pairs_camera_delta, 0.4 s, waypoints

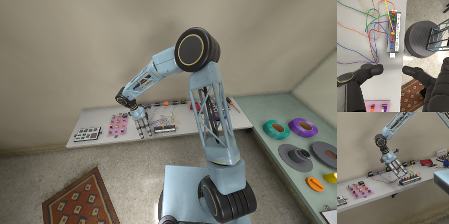R -160 79 848, 33 62 71, 13 72 -68, 45, tips 0 -35 158, 30 125 157, 0 33 160, -30 125 157. Camera 831, 0 -64 -77

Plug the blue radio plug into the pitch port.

done
